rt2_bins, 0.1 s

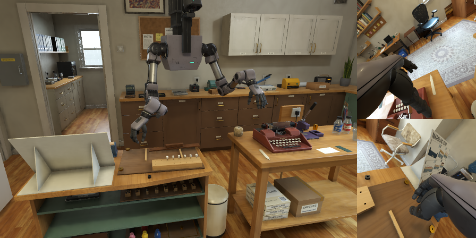R 493 -448 986, -1 1 -100, 29 -96 -2, 18, tips 15 31 124, 22 64 125, 5 63 125, -11 40 66, -27 38 59. L 488 350 1125, 0 0 -100, -100 0 0, 96, tips 15 12 123, 26 -105 124, 5 -106 125, -16 -106 122, -40 -102 103. Base. Camera 1654 -631 1478, -90 33 -30, 35 94 -1

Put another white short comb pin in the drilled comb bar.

0 140 143 126 127 128 139 208 128 128 128 128 128 128 128 128 128 128 128 128 128 128 128 128 128 128 128 128 128 0 128 128 128 128 128 128 128 128 128 128 128 128 128 128 128 128 128 128
